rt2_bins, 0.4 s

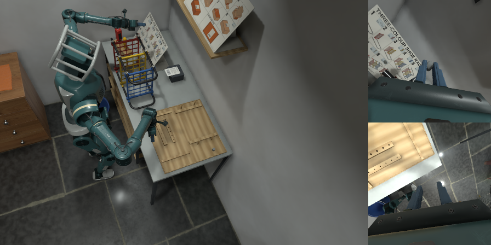R 367 -345 320, 3 -27 -96, -16 -95 26, 36. L 521 487 448, 91 19 -36, 38 -70 61, 15. Base. Camera 107 -1060 1854, 27 43 -86, 94 -32 14

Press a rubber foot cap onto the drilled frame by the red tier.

0 128 128 102 128 128 128 171 128 128 102 128 128 128 228 128 128 128
